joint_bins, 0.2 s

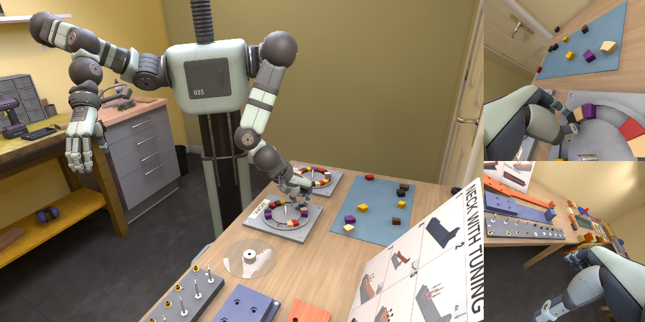R joints 140 45 48 115 57 5 -25, 518 -234 272, 0 0 -100, 100 0 0, 81, tips 13 -10 103, 18 89 104, 3 90 105, -11 90 102. L joints 106 2 25 95 62 -24 103, 414 252 25, -1 0 -100, 40 -92 -1, 7, tips 13 -25 104, 13 -51 105, 6 -37 53, -9 -36 47. Torso joints 823. Base. Camera 1124 117 526, -90 -3 -43, 1 100 -9

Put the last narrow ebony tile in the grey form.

128 128 128 128 128 128 128 255 128 128 128 128 128 128 128 128 128 128 128 128 128 128 128 128 128 128 128 0 127 140 132 126 118 132 128 128 128 128 128 128 128 128 128 128
